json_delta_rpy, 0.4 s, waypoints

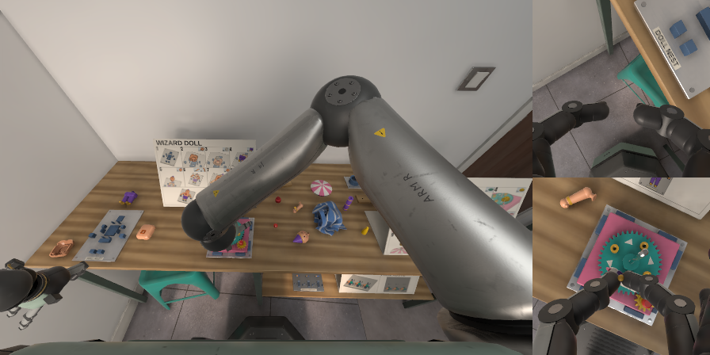R 425 145 127, 49 17 -86, 46 -88 9, 0, tips 0 -10 144, 23 84 142, 0 7 146, -23 85 142. L 275 599 72, 26 36 -89, 82 -58 1, 20, tips 0 20 129, 23 -103 129, 0 -18 130, -23 -103 129. Base. Head 0 46. Camera 133 4 677, 69 0 -72, 0 -100 0

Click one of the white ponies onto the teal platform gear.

{"right": {"position": {"x": -0.9, "y": -0.2, "z": -5.3}, "rotation": {"roll": -0.1, "pitch": -0.3, "yaw": -0.5}, "thumb": {"thumb_x": 0.0, "thumb_y": 4.4, "thumb_z": -1.9}, "index": {"index_x": 0.0, "index_y": -0.1, "index_z": 0.1}, "middle": {"middle_x": 0.0, "middle_y": -6.8, "middle_z": -3.3}, "ring": {"ring_x": 0.0, "ring_y": -0.3, "ring_z": 0.2}}, "left": {"position": {"x": -0.2, "y": -0.1, "z": 0.2}, "thumb": {"thumb_x": 0.0, "thumb_y": 0.7, "thumb_z": 0.1}, "index": {"index_x": 0.0, "index_y": 0.4, "index_z": 0.6}, "middle": {"middle_x": 0.0, "middle_y": -0.3, "middle_z": -0.1}, "ring": {"ring_x": 0.0, "ring_y": -0.1, "ring_z": -0.1}}}
